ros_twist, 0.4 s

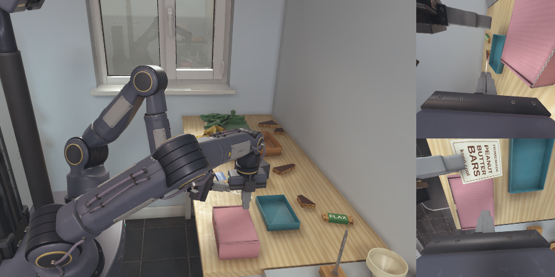R 565 -24 137, 4 -1 -100, 100 -7 4, 0. L 534 82 132, 96 4 -29, -29 -1 -96, 0. Base. Camera 287 -776 736, 18 89 -42, 98 -18 3

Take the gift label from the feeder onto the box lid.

right_twist: {linear: {x: 0.000, y: 0.000, z: 0.000}, angular: {x: 0.00, y: 0.00, z: 0.00}}
right_gripper: {position: 0.000}
left_twist: {linear: {x: -0.078, y: -0.194, z: -0.004}, angular: {x: 0.00, y: 0.00, z: -0.21}}
left_gripper: {position: 0.000}
cmd_vel: {linear: {x: 0.000, y: 0.000}, angular: {z: 0.000}}
